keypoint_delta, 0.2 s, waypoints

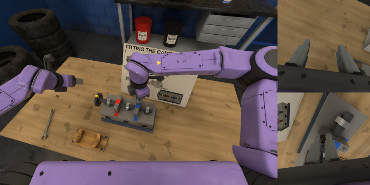R 2 458 270, 0 100 0, 44 0 -90, 12. L -330 434 360, 0 79 62, 100 0 0, 61. Base. Head 0 56. Camera 610, 0 83 56, 100 0 0

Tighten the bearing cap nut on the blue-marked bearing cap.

R501500500503500489496500512 L500500500501500500501500501 B500500500
